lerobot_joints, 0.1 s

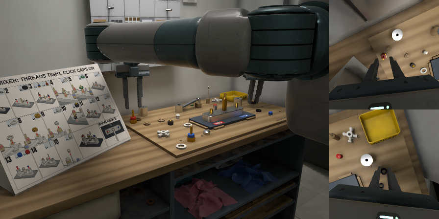R joints 73 57 -77 100 -110 86 -113, 648 -407 45, 19 -9 -98, -42 -91 0, 23. L joints 88 24 -90 65 -91 89 -150, 754 182 89, 0 0 -100, -21 -98 0, 40. Torso joints 654. Base. Camera -225 639 398, 81 -50 -29, -53 -85 0
{"right_j1.pos": 73.4, "right_j2.pos": 57.3, "right_j3.pos": -76.8, "right_j4.pos": 100.0, "right_j5.pos": -110.4, "right_j6.pos": 85.5, "right_j7.pos": -113.2, "right_grip.pos": 18, "left_j1.pos": 88.4, "left_j2.pos": 23.7, "left_j3.pos": -89.7, "left_j4.pos": 65.2, "left_j5.pos": -91.3, "left_j6.pos": 89.0, "left_j7.pos": -150.5, "left_grip.pos": 32, "t1.pos": 653.8, "forward.pos": 0.0, "left.pos": 0.0, "turn_left.pos": 0.0}

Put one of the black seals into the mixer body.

{"right_j1.pos": 75.2, "right_j2.pos": 55.2, "right_j3.pos": -76.4, "right_j4.pos": 106.4, "right_j5.pos": -109.0, "right_j6.pos": 88.3, "right_j7.pos": -114.4, "right_grip.pos": 0, "left_j1.pos": 88.4, "left_j2.pos": 23.7, "left_j3.pos": -89.7, "left_j4.pos": 65.2, "left_j5.pos": -91.3, "left_j6.pos": 88.9, "left_j7.pos": -150.5, "left_grip.pos": 32, "t1.pos": 653.8, "forward.pos": 0.1, "left.pos": -0.1, "turn_left.pos": 0.0}
